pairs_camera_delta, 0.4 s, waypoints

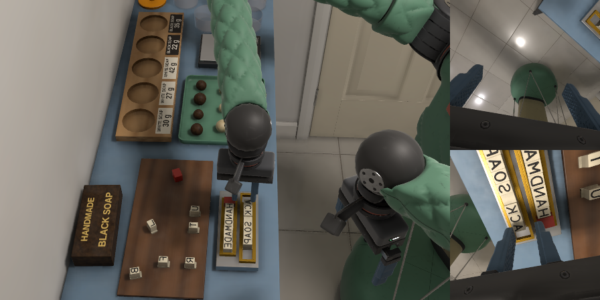R 41 94 1208, -1 65 76, -100 -7 5, 28. L 215 153 911, -1 66 76, -36 -71 61, 110. Camera 1038, 1 -66 -76

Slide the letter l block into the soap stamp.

R: position x=-90 y=+16 z=-17 rotation rx=-0.5 ry=+16.2 rz=+19.0 | L: position x=-1 y=+1 z=+0 rotation rx=+0.1 ry=+0.0 rz=+0.0
